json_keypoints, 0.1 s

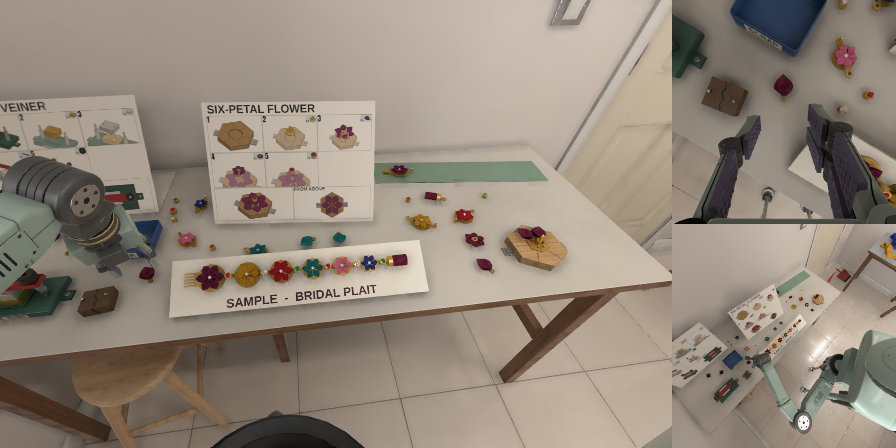R 714 187 110, 35 9 -93, 25 -97 0, 49. Base. Camera 231 -32 568, 66 -28 -70, -39 -92 0
{"arm": {"points": [672.2, 176.4, 222.2, 705.4, 220.4, 110.1, 722.6, 153.1, 110.3]}, "base": [0.0, 0.0, 0.000]}

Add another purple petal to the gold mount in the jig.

{"arm": {"points": [686.8, 179.9, 219.2, 720.7, 221.1, 107.1, 736.4, 159.6, 107.3]}, "base": [0.0, 0.2, 0.000]}
